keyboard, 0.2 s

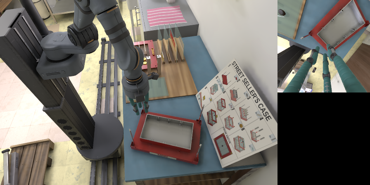R -59 676 451, 3 100 -2, 96 -4 -28, 32. Base. Camera 875, -8 77 63, 99 10 0

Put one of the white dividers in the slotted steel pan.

> d7 r30 w37 q1 x4
